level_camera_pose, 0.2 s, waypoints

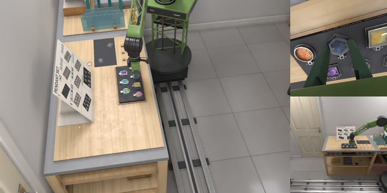R -94 1327 1335, 0 100 0, 13 0 -99, 37. Base. Camera 1359, -2 75 66, 100 3 0
R476832584500600500513500401037 B500500500

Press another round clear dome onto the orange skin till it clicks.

R476832584500600500513500401046
